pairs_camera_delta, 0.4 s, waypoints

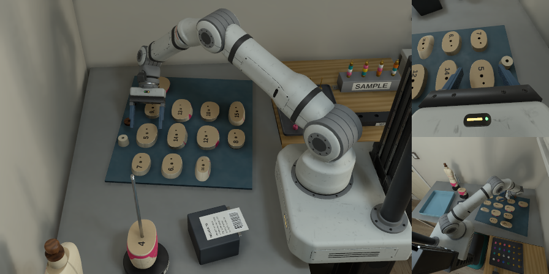R -194 -38 1607, -5 100 -5, -100 -4 5, 82. Base. Camera 1153, 0 -72 -70

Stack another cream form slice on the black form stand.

position x=-3 y=+26 z=+27 rotation rx=+0.1 ry=+0.0 rz=+0.0 grip=-3
